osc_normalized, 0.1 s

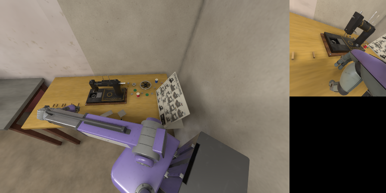R 747 97 865, 14 -7 -99, -14 -99 5, 42, tips 15 18 122, 24 75 123, 6 75 123, -8 32 79, -18 32 70. Base. Head -55 53. Camera -1 111 1669, 34 -49 -80, -82 -57 0

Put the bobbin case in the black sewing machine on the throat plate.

[0.013, 0.079, 0.001, 0.017, 0.048, 0.067, 0.14, 0.006, -0.012, -0.003, 0.000, -0.008, -0.006, 0.000, -0.008, -0.007, 0.000, 0.000, 0.000, 0.000, 0.000, 0.000, 0.000, 0.000, 0.000, 0.000, 0.000]
